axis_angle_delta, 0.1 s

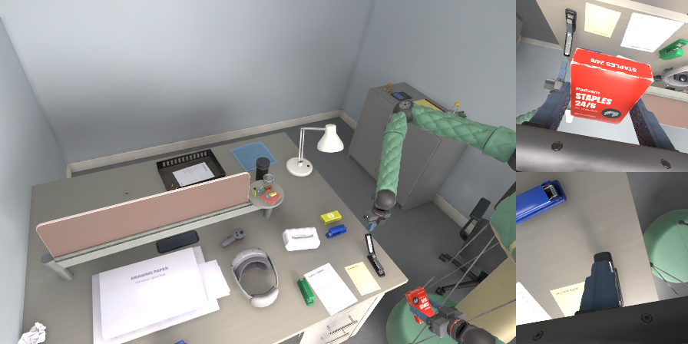R 601 -183 135, 0 0 -100, -94 -33 0, 0. L 549 259 267, 37 -76 -53, 90 43 0, 70. Base. Camera 1188 807 1345, -1 -74 -68, -100 -5 7

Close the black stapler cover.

right position: 1.0 -2.7 -3.4; rotation: -0.88 -0.11 -0.46 0.2
left position: 0.0 0.1 0.0; rotation: -1.00 0.02 0.07 0.1; gripper: 6.5
base: 0.0 0.0 0.0
